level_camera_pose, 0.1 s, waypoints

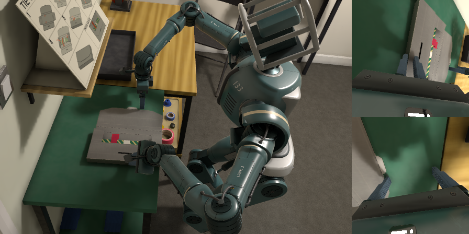R -52 974 1078, 0 100 4, -11 -4 99, 109. L -57 954 711, -49 76 42, 2 -47 88, 16. Base. Camera 989, 7 71 70, 99 -10 0
R487744520500600504489496599109 L486738428451576542502453588016 B500500500

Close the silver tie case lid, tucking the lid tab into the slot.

R487743518486599503490496599109 L486742427453579540500455589015
